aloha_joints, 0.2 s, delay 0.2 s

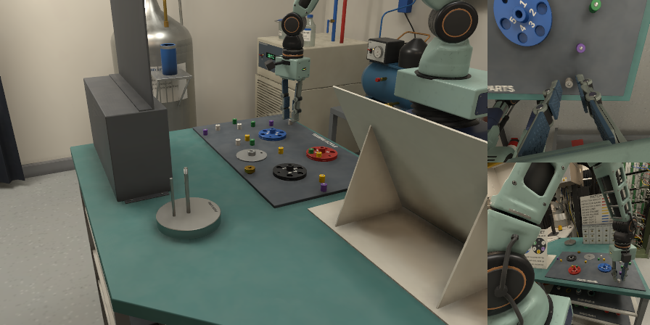R joints 37 35 -4 117 5 29 -59, 356 -282 45, 0 0 -100, 25 -97 0, 29. Torso joints 446. Base. Camera 1083 847 470, -40 -82 -41, -90 44 0
[0.649, 0.612, -0.073, 2.035, 0.080, 0.500, -1.036, 0.21, 0.446, 0.000, 0.000, 0.000]

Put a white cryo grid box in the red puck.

[0.654, 0.631, -0.070, 2.033, 0.081, 0.482, -1.039, 0.06, 0.446, 0.000, 0.000, 0.000]
